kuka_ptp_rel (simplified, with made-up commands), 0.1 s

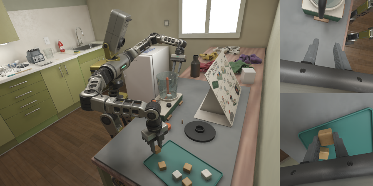R joints 104 69 -111 76 -83 83 -138, 458 -488 1009, 0 0 -100, 61 79 0, 29. L joints 123 47 -123 88 -38 76 101, 459 189 1127, -14 -49 -86, -96 28 0, 33. Torso joints 474. Base. Camera 620 -995 1589, -34 82 -47, 94 32 -12

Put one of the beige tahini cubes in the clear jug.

R: PTP_REL {A1 2.47, A2 -0.11, A3 -0.05, A4 2.32, A5 0.28, A6 2.12, A7 2.39}
R: GRIP(26.9)
L: PTP_REL {A1 -0.10, A2 0.01, A3 -0.03, A4 0.03, A5 -0.04, A6 -0.11, A7 -0.05}
SET_torso({t1 0.9})
